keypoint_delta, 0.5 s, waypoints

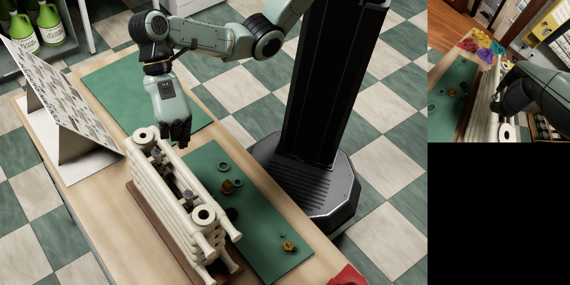R -85 852 675, -2 100 -6, 35 -5 -94, 17, tips 20 31 148, 20 80 149, 8 54 75, -14 51 67. Base. Camera 1126, 0 79 61, 100 0 0

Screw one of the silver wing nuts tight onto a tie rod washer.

R449473472504499493506502528t502520495i503482495m500500501r500500500 B500500500
